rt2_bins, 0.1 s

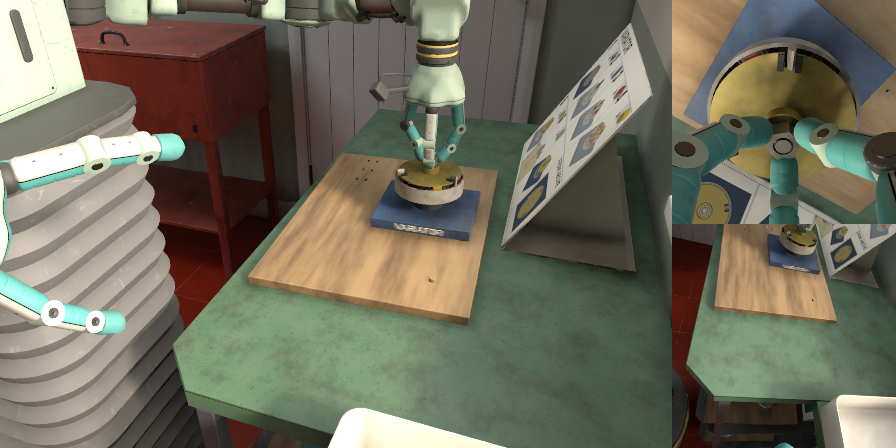R 422 -199 1115, 19 88 -45, 94 -29 -18, 142, tips 0 -82 147, 71 41 147, -71 41 147. L 564 345 945, 0 0 -100, -92 38 0, 17, tips 0 16 147, 14 -8 148, -15 -8 147. Base. Camera 719 -473 1323, -31 79 -52, 94 35 -3

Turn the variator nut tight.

0 128 128 128 128 128 128 0 128 128 128 128 128 128 128 128 128 128 128 128 128 128 107 254 128 124 125 122 131 124 133 131 124 128 128 128
